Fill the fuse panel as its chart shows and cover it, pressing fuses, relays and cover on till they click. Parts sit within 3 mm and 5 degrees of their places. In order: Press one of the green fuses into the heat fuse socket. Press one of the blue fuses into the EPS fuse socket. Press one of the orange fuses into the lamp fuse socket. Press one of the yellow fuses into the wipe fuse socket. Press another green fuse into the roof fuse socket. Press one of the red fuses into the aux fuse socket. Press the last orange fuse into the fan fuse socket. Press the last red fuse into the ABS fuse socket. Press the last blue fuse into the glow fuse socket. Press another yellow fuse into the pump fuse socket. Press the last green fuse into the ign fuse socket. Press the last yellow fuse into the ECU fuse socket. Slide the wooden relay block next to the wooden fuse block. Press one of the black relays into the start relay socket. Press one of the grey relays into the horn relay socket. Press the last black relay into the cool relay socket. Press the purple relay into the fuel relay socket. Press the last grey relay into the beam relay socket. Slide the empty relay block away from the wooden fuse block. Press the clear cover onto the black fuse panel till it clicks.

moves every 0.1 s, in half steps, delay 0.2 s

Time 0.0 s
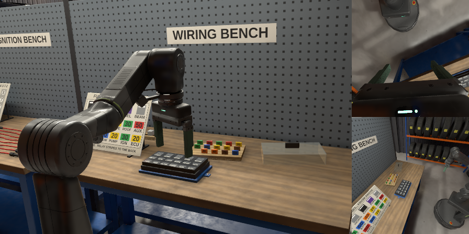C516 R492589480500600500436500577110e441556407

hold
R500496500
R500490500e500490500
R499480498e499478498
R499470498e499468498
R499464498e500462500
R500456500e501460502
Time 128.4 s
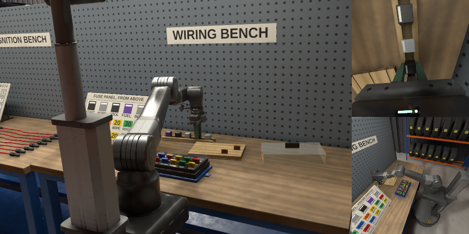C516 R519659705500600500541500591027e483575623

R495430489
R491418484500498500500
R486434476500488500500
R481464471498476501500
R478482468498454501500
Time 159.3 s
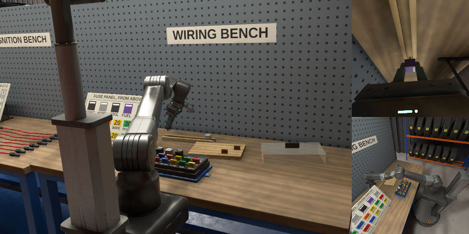C516 R480644722461590518459500409027e475572623

R530490448500570500500
R533496443500574500500
R534496440500574500500
R532496437500574500500
R531498433500574500500
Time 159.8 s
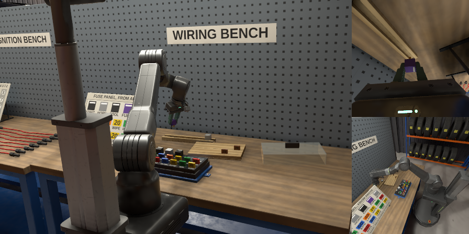C516 R487639710477590537415500447027e473543609

R529498429499574498500
R528498426499574498500
R525496425500572500500
R524496423500572500500
R524498418500574500500
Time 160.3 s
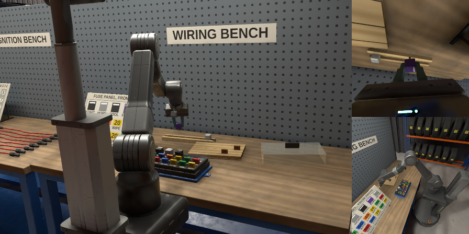C516 R496638692507590543401500516027e468528597

R523500415500574500500
R521498409500576500500
R519498405500576500500
R516498402500576500500
R513496401500576500500
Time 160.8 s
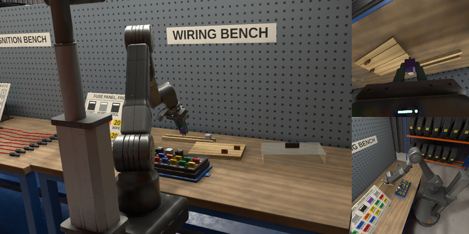C516 R502638669533590528434500576027e465521589

R512496398500576500500
R510498394500576500500
R507500393500576500500
R504502394498574501500
R500510411499560503500
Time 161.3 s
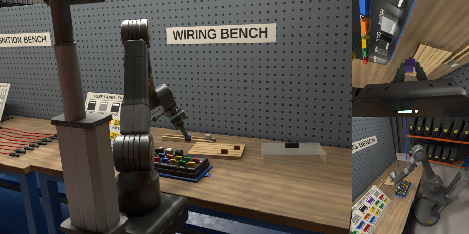C516 R505637641544590500500500600027e463516583

R500522433501544502500
R501534461500526500500
R499540487
R499528498
R499508498
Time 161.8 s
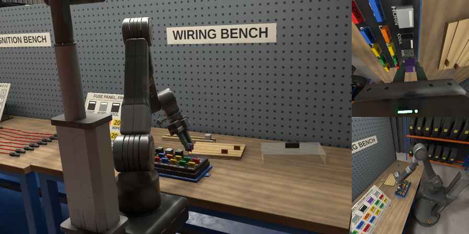C516 R506642621539590480547499588027e465515582

hold
hold
hold
hold
hold
R500500500
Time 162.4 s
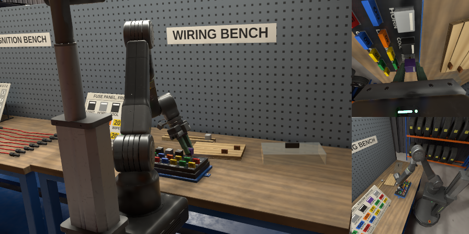C516 R506646621538590479548500588027e465517585

hold
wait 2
R499504498
R499510498
R499514498
R501514497
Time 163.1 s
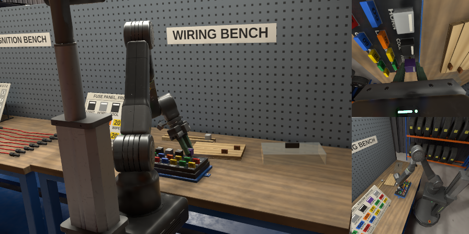C516 R506647621538590479548500588027e465518586

R501518497
R503520497
R503520497
R504516498
R502506499
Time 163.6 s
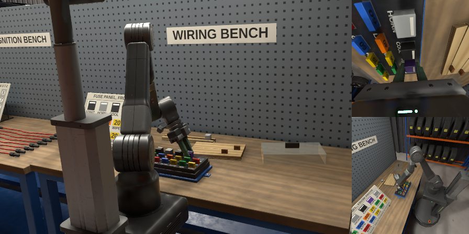C516 R506650621539590479548500588027e465520588

R501498497
R501496497
hold
hold
R499496498500500500513
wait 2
